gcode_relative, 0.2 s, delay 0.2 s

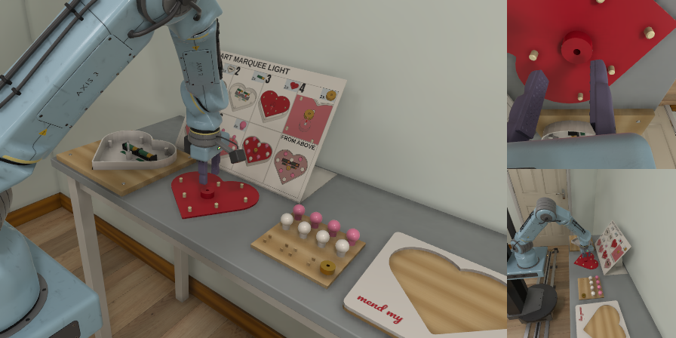R 506 -37 860, 0 0 -100, -98 -20 0, 43. Base. Camera -73 -570 1303, 73 50 -47, 60 -80 6

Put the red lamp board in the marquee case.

G91 G1 X-0.9 Y0.5 Z-13.5
